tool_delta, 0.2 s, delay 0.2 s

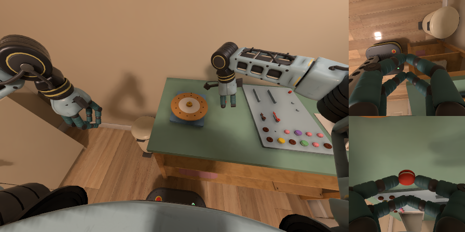R 251 391 368, 38 92 -11, 28 0 96, 19, tips 19 -18 109, 19 18 109, -19 6 108, -19 -6 108. L -285 334 228, 1 100 0, 28 -1 96, 0, tips 18 5 130, 19 -8 130, -19 -8 130, -19 5 130. Base. Camera 460, 0 80 60, 100 0 0

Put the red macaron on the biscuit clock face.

R567529471473501436485t500502499i500496498m500498499r500502499 L500500500t500498499i500503498m500504498r500496499 B500500500
